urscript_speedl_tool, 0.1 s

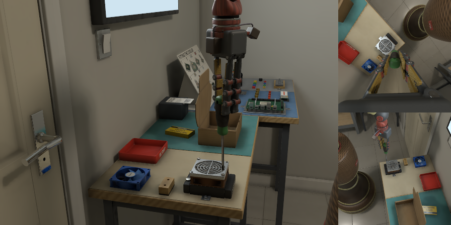R 128 243 821, -1 100 1, 51 1 -86, 31. Camera 506, -1 30 95, 100 3 0

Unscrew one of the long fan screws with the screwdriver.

speedl(in_tool([0.000, -0.003, -0.007, 0.02, -0.04, 2.10]), a=5)
rq_move(218)
